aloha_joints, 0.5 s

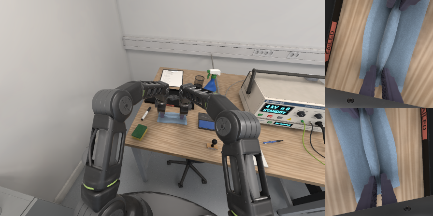R joints -24 56 -4 65 -21 58 -65, 647 10 27, 17 2 -98, 98 10 17, 11. L joints -14 43 -8 81 -22 52 -64, 634 143 29, 17 2 -99, -98 -10 -17, 14. Torso joints 518. Camera 54 18 680, 70 15 -70, 21 -98 0
[-0.242, 0.747, -0.132, 1.412, -0.381, 0.902, -1.121, 0.13, -0.421, 0.982, -0.074, 1.140, -0.366, 1.006, -1.128, 0.10, 0.518]

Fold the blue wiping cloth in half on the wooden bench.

[-0.247, 0.749, -0.142, 1.410, -0.401, 0.846, -1.109, 0.20, -0.427, 0.988, -0.086, 1.131, -0.385, 0.962, -1.118, 0.20, 0.518]
